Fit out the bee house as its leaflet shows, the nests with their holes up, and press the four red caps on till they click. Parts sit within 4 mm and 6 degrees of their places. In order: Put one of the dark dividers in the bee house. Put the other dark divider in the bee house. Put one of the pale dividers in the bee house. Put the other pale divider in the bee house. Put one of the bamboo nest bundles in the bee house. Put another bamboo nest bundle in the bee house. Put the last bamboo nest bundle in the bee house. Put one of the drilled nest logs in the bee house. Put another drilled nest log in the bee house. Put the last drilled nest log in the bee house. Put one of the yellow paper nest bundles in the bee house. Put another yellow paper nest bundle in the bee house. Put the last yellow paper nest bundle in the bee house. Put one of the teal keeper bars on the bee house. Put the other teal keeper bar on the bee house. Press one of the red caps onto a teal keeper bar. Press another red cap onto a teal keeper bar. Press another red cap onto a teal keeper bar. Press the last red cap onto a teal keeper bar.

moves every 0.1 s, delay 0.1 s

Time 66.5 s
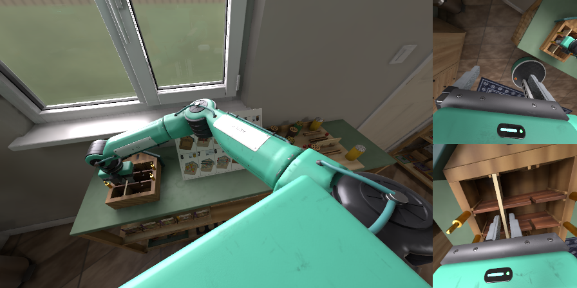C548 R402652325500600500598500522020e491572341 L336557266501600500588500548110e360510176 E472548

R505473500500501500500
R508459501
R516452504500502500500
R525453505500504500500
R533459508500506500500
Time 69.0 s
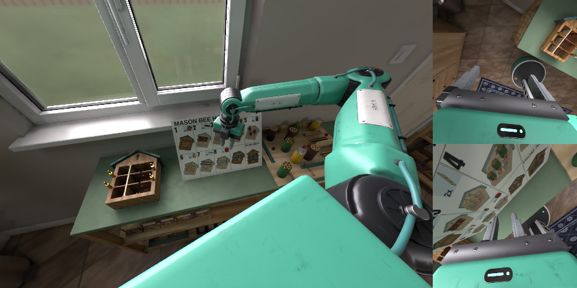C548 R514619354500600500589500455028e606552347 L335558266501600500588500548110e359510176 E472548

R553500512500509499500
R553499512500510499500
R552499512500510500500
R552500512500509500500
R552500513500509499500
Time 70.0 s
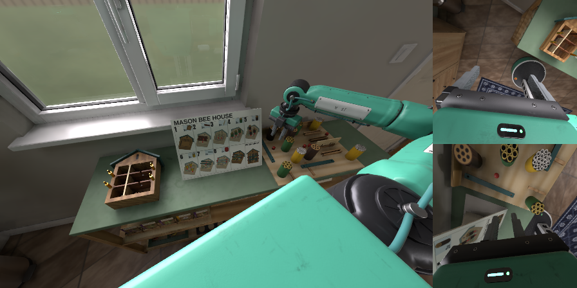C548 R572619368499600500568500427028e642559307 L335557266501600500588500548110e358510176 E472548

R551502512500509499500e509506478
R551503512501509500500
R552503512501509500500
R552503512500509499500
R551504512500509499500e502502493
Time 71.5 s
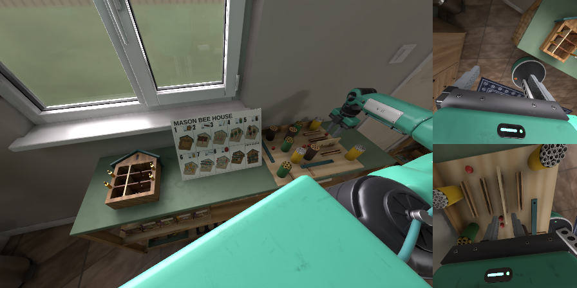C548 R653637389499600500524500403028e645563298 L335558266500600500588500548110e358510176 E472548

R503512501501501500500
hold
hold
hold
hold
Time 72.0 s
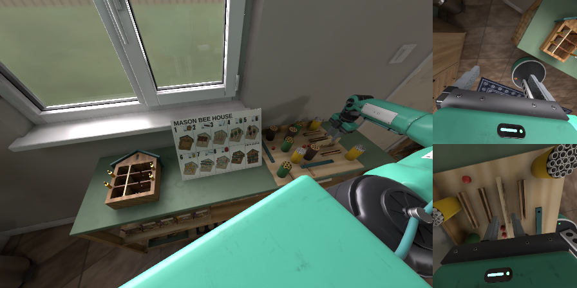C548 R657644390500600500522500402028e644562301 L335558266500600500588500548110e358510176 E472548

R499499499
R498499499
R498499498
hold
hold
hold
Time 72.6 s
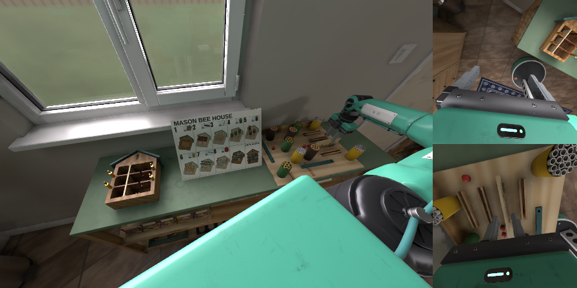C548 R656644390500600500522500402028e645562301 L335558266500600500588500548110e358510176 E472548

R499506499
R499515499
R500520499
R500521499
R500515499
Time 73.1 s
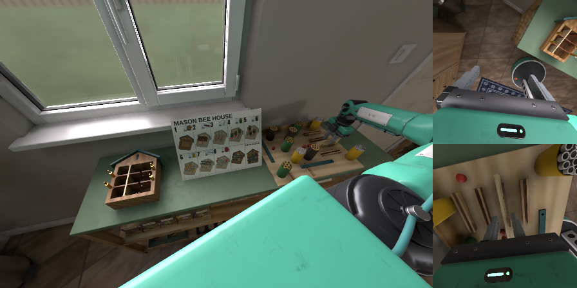C548 R656651390500600500522500402028e644562303 L335558266500600500588500548110e358510176 E472548

R500507499
hold
hold
R500499499500500500472
hold
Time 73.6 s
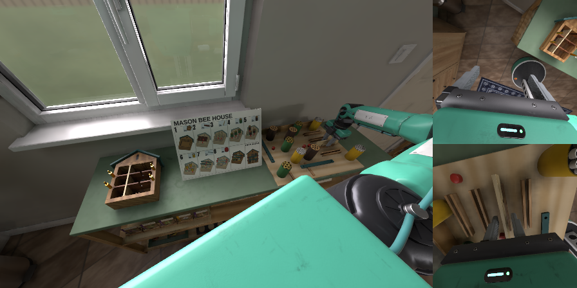C548 R656654390500600500522500402028e643561305 L335557266500600500588500548110e358510176 E472548

hold
hold
R500497499
R500490499
R499480499
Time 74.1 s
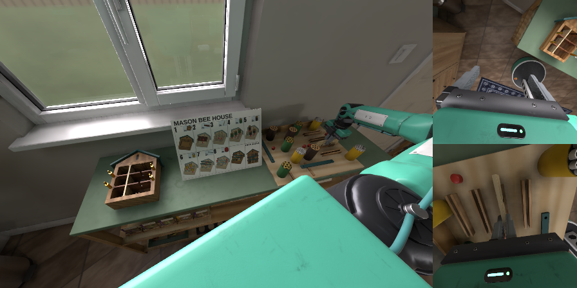C548 R656654390500600500522500402005e642561305 L335558266500600500588500548110e358510176 E472548

R498465498
R496452498e507504484
R494447497500499500500e506504485
R490446496500498500500e504505489
R484447496499497500500
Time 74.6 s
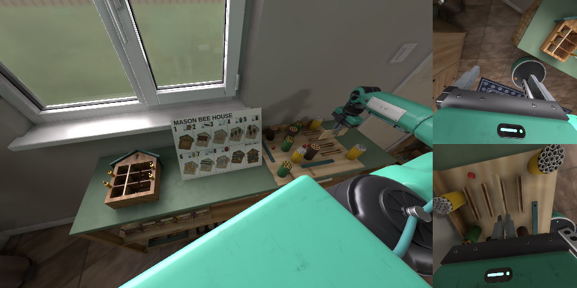C548 R654631389500600501523501403005e646562297 L335557266500600500588500548110e358510176 E472548

R479450494499496500500
R473453492500495500500
R468455491500494500500
R462460490500493500500e500503500
R457466489500492500500
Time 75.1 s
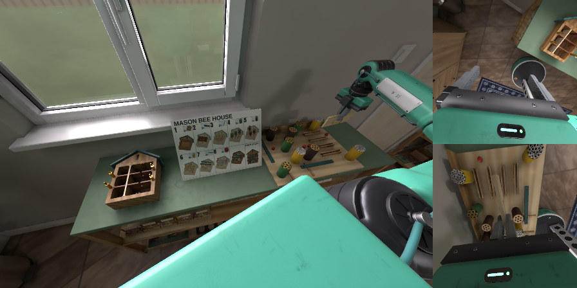C548 R640606386500600501532501405005e647564293 L335558266500600500588500548110e358510176 E472548

R454472488500491501500
R451477487499491501500
R449482486499491500500
R447485486500490500500e496500511
R447488486500490501500
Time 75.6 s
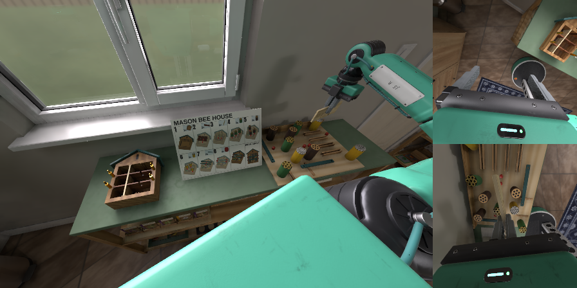C548 R614592379501600501547501412005e647563294 L335557266500600500588500548110e358510177 E472548

R446491485500490501500
R445495485500490501500
R445497486500490501500
R445497486500489501500
R446499485500489501500
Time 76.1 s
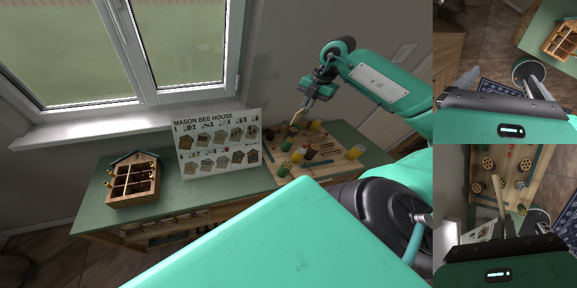C548 R585589372500600502563502422005e644561302 L335557266500600500588500548110e358510177 E472548

R446500485500490501500
R446499485500490500500
R446499485500490500500
R446500486500490501500
R446500485500490501500e474486534
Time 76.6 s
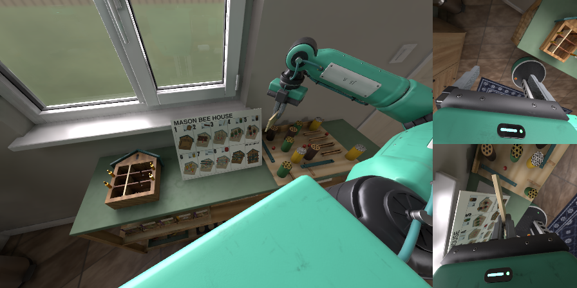C548 R555588364500600503577502436005e636556317 L335557266500600500588500548110e358510176 E472548

R447499485500490500500e470483536
R447498486500490500500e467482536
R447500485500490501500e464487535
R447499485501490501500e460487534
R447499485501490500500
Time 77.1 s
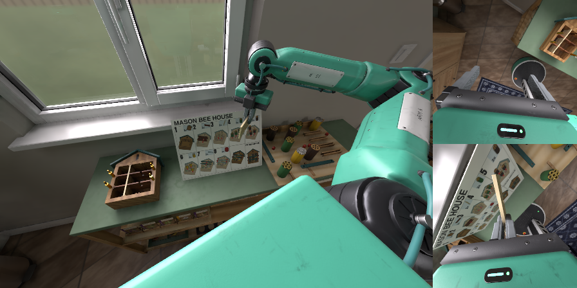C548 R526589356500600503587502452005e620548337 L335557266501600500588500548110e359510176 E472548

R448499486500490500500
R447500486500490501500
R448501486500490501500e448488524
R448501486501490500500
R448502485501490500500
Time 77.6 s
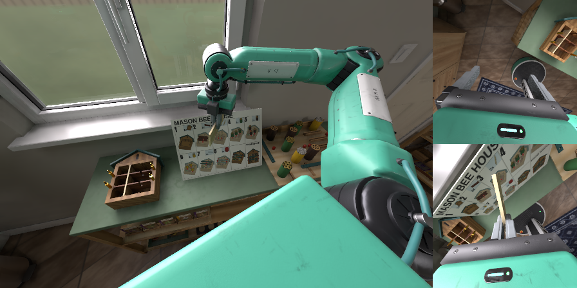C548 R497589349500600504595501469005e593541353 L335557266501600500588500548110e359510176 E472548

R448503485501490500500
R449504486501491501500
R449505486500491501500e445498508
R450507487500490500500e444498504
R450510487501490500500
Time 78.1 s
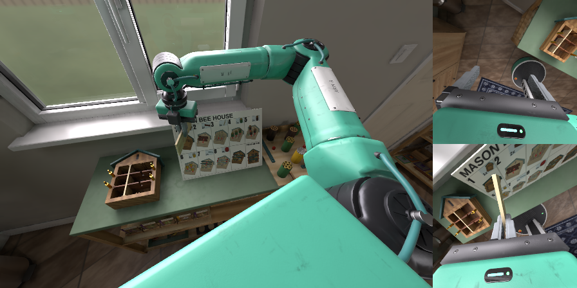C548 R467592341500600504599501487005e561538361 L335557266501600500588500548110e359510176 E472548

R450513487501491501500
R451514487501491501500
R453517488501490500500
R454520488501491500500
R455525489501492501500
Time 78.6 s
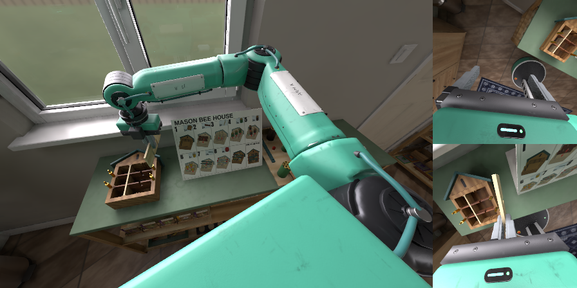C548 R439600334500600505600500506005e532541360 L335557266501600500588500548110e359510176 E472548

R458530489500492501500
R464535491500493500500
R470540493501494500500e467520487
R478545495501495501500
R486545497501497501500
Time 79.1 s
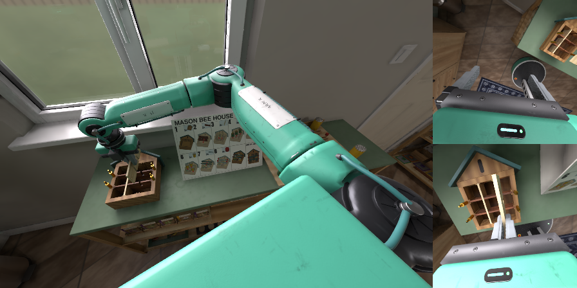C548 R418620329500600506598499519005e509551353 L336557266501600500588500548110e360510176 E472548

R493536499
R498523500500499501500
R501511499
R502503500
hold
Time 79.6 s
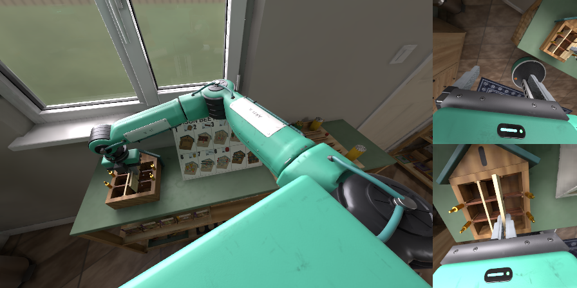C548 R415634328498600506598500522005e504561350 L336557266501600500588500548110e359510176 E472548

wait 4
R503499500
hold
hold
R502499499
hold
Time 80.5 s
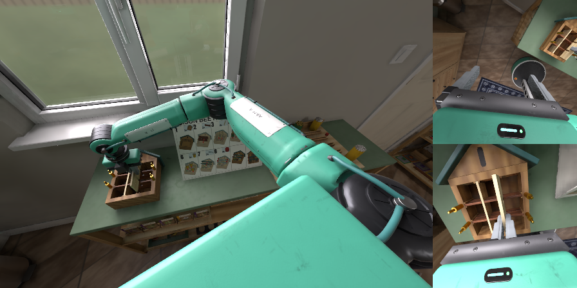C548 R415634328498600506598500522005e504561351 L336557266501600500588500548110e359510176 E472548

hold
R501501499
R501503499500500499500
R502504499
R502505499
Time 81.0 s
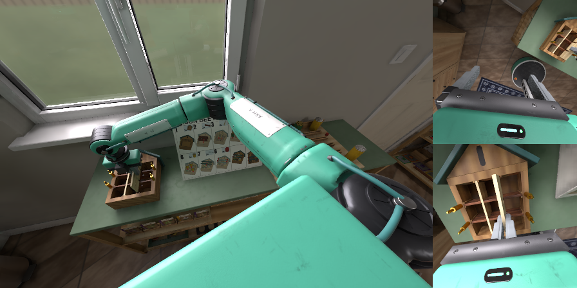C548 R415635328499600506598500522005e504561350 L336557266501600500588500548110e359510176 E472548

R501505499
R501503498
R501502499499500500500
R502503500497500500500
R502504500496500500500
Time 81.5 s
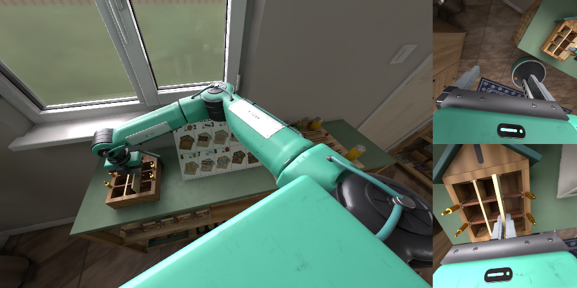C548 R415638328500600505598499522005e503563350 L336557266501600500588500548110e359510176 E472548

R501504500497500499500
R501505500
R501505500499500500500
R502504500
R502504500
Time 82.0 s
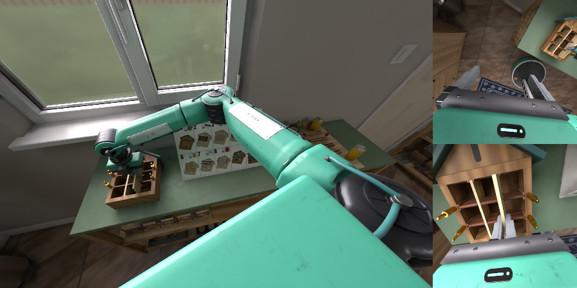C548 R415641328501600500598499522005e504566350 L336557266501600500588500548110e360510176 E472548

R501505500
R501505500
R501504499
R502504499
R502504500
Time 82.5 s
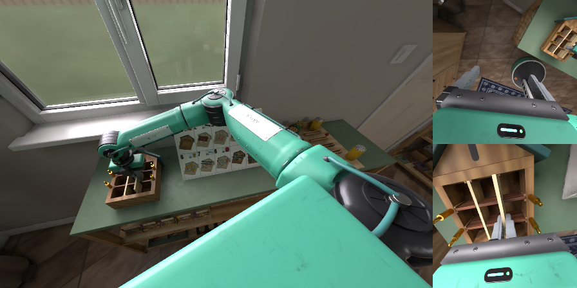C548 R415644328500600500598500522005e504567350 L336557266501600500588500548110e360510176 E472548

R502504500
R502505499
R502505499
R501505500
R501505500
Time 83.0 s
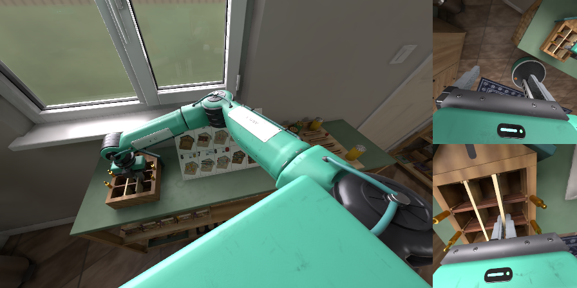C548 R415647328500600500598500522005e504569350 L336557266501600500588500548110e360510176 E472548

R502504500
R502504499
R502505500
R502505500
R502505500
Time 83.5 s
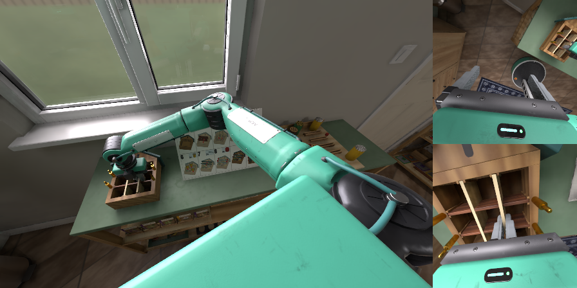C548 R415650328500600500598500522005e503571349 L336557266501600500588500548110e360510176 E472548

R502505499
R502505499
hold
R502501499
hold
hold
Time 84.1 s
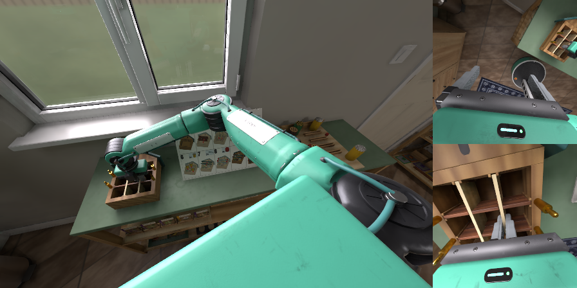C548 R415653328500600500598500522005e503572349 L336557266501600500588500548110e359510176 E472548

R501499500
hold
hold
hold
R501499500500500500515
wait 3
R502498499
R502491499
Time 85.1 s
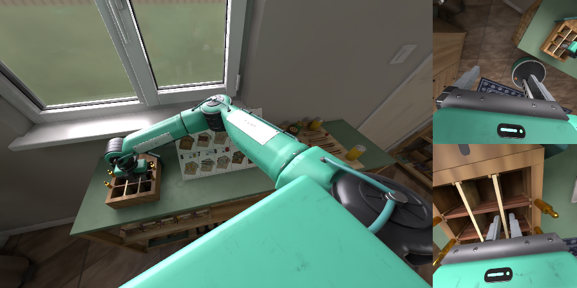C548 R415653328501600500598499522020e503572349 L336557266501600500588500548110e359510176 E472548

R502481500
R505466501
R511455503
R522454507
R534460511
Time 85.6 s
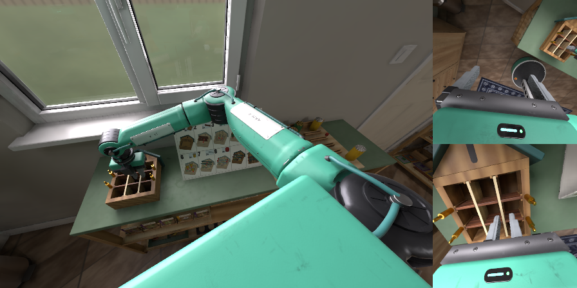C548 R417639329500600500598500522020e506565351 L336557266501600500588500548110e360510176 E472548

R544471514
R550481516500500500540
R553489515499500499540
R554494514499500499532
R555498514
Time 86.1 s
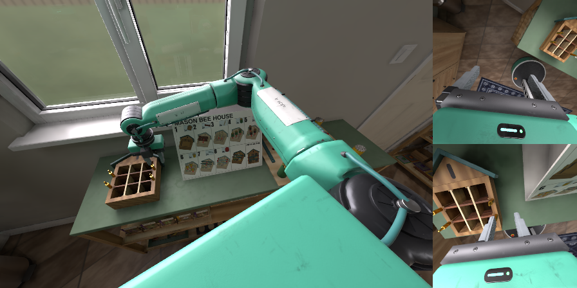C548 R441625336500600500598500522052e530556361 L336557266501600500588500548110e359510176 E472548

R556500513
R556500512e553495502
R556500510
R556500509
R556500509
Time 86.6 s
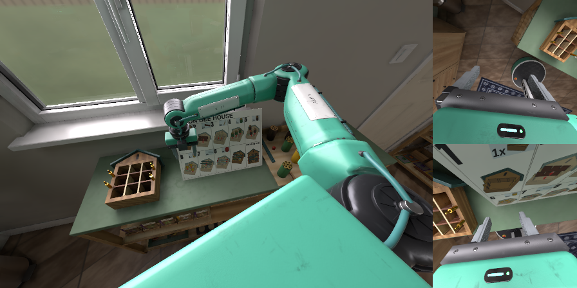C548 R471624343500600500598500522062e561553363 L335557266501600500588499548110e359510176 E472548

R557500508
R556500505
R557500504e556499479
R556500504e556499475 Le500498503
R556499503e556503471
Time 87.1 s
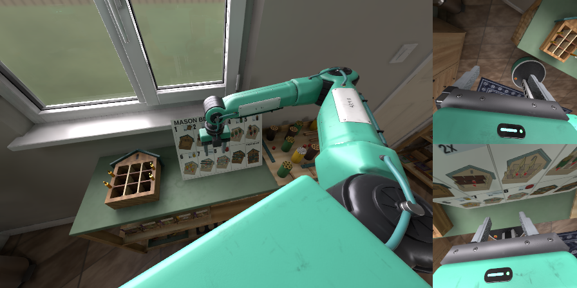C548 R501623347500600500598500522062e593553354 L335556266501600500588499548110e359510176 E472548

R557499501e555503466
R556501499e550504463
R555499499
R556499498
R556500496
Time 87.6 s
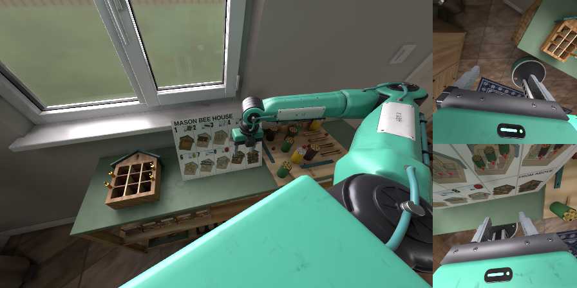C548 R532625348500600500598500522062e623557334 L335558266501600500588500548110e359510176 E472548

R556500496
R555501494
R555504493e530508441
R554507493501500500500e525511440
R551514492
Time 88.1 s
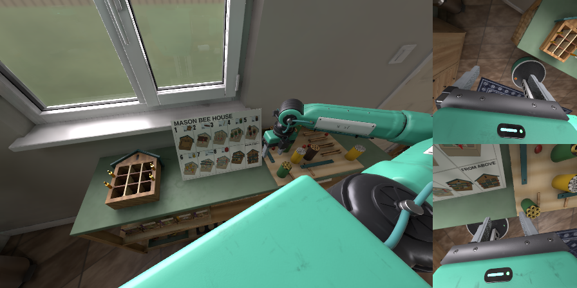C548 R562625346500600500598500522062e644560302 L335558266501600500588500548110e358510176 E472548

R544520492
R529521494
R513517497
R504510499
hold
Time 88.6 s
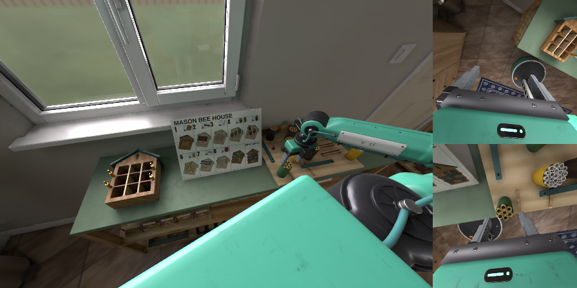C548 R581635343499600500598500522062e650561283 L335557266501600500588500548110e358510177 E472548

hold
hold
hold
hold
R499499499
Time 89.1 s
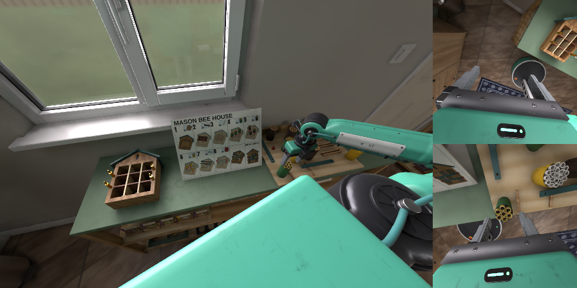C548 R582636343500600500598500522062e650561282 L335557266501600500588500548110e358510177 E472548

hold
hold
hold
R499507501
R498514502
R499518501
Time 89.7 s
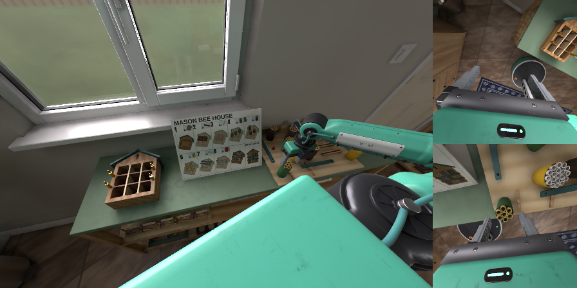C548 R581637343500600500598500522062e650560284 L335557266501600500588500548110e358510177 E472548

R500519500e497503508
R501514499e498502506
R501507499e498501504
Re499500503
R500499499500500500500
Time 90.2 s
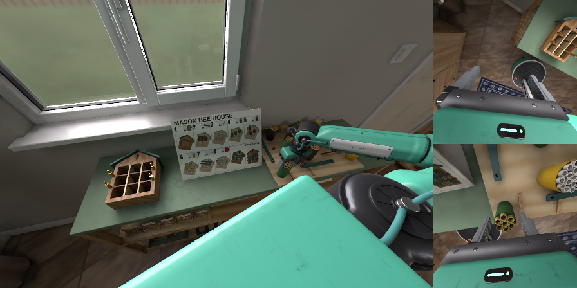C548 R581646343500600500598500522062e649561287 L335557266501600500588500548110e358510177 E472548

hold
R500500499500500500476
hold
hold
hold
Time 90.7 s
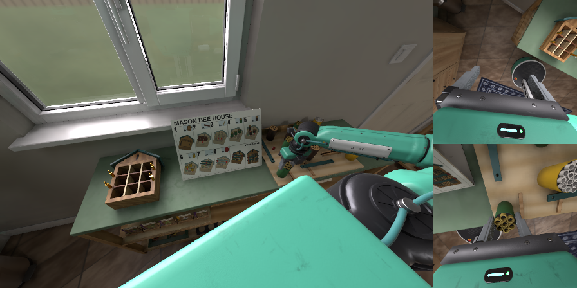C548 R581646343500600500598500522044e649561287 L335557266501600500588500548110e358510177 E472548

R500495499
R499487499500500500492
R497474500
R494459501
R489451501e500504501
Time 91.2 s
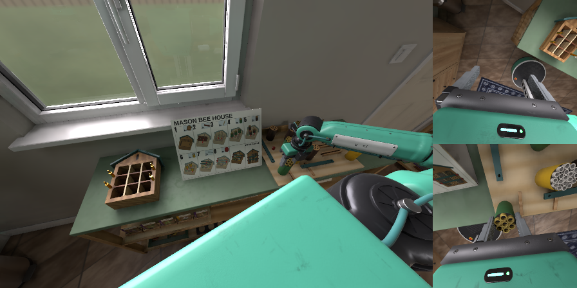C548 R580637343500600500598500522044e649561286 L335557266501600500588500548110e358510177 E472548

R483450502e497504512
R477452503e494503523
R470456504
R464460504
R460465504
